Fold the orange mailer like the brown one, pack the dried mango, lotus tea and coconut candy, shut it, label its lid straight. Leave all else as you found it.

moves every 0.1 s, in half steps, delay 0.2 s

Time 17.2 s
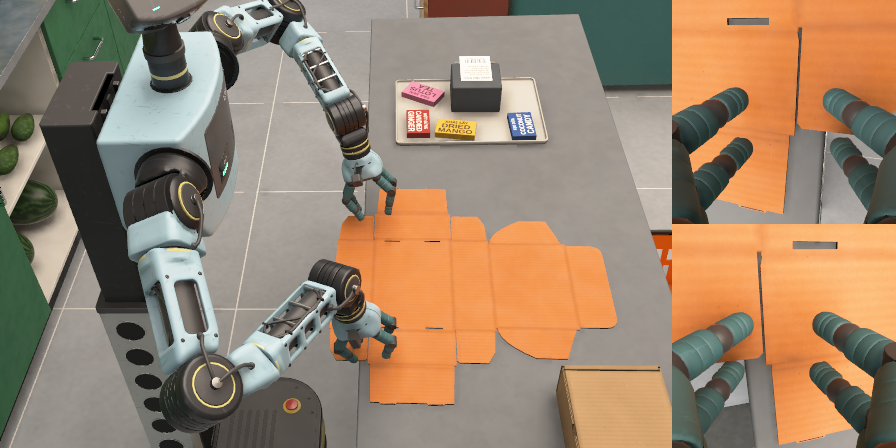C544 R501795479525596515597476492036t519473631i519526631m481526631r481462633e443732410 L506793568523595479404525508053t519536631i519467631m481467631r481547632e458721645

R469496616481504473500r500509499 L544492434521590502500
R442496593485504456500e514556575 L542494435521592502500
R417498565491504441500e482544544 L542494433520592500500
R398496542494502428500e458538524 L542496433520592500500
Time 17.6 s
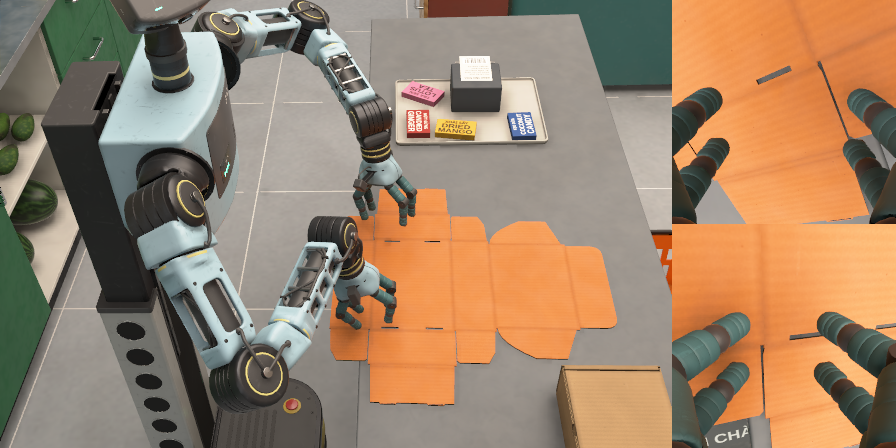C544 R501794498531595502595469495039t519472631i519528631m481528631r481469632e455747426 L513789558512597481418521554075t519546631i519455631m481454631r481548631e472723636

R397496528498500427500e451538520 L544496432520592500500
R424494517500500447500e462526513 L546498432522592500500
L552506433520590500500
R486496503500500490500 L567528438516572501500
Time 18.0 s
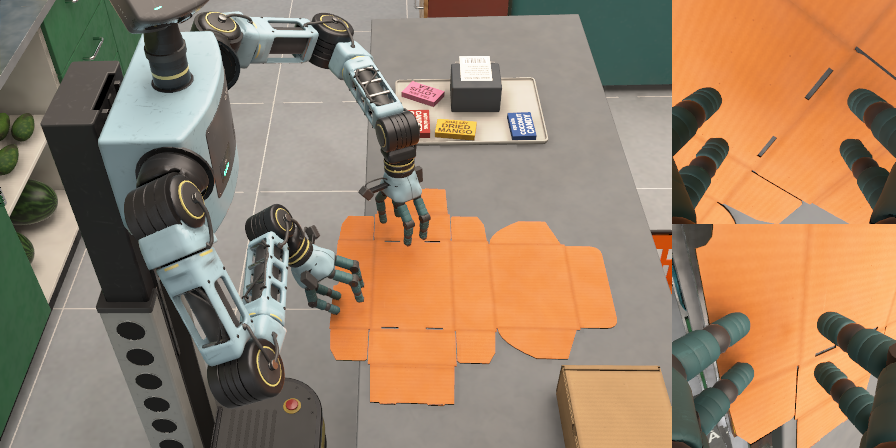C544 R490793506558581496581442496039t519472631i519528631m481528631r481471631e450754433 L519788548504599488451513586075t519546631i519455631m481454631r481547631e485724621

L575550447512552500500
L559546466506528499500
hold
hold
